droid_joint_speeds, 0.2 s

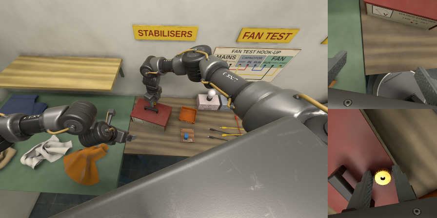R joints 76 8 -108 54 -65 0 -72, 599 -148 111, 0 0 -100, 51 -86 0, 33. L joints 71 21 -96 124 -75 -43 -35, 420 65 202, 32 -27 -91, -65 -76 0, 110. Torso joints 909. Base. Head -22 56. Camera 116 -26 792, 51 -20 -83, -37 -93 0

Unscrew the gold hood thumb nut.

[-0.19, 0.04, 0.53, -0.13, -0.27, -0.37, 1.80, 0.70, 0.00, 0.00, 0.00, 0.00, 0.00, 0.00, 0.00, 0.00, 0.000, 0.000, 0.000, 0.00, 0.00, 0.00]
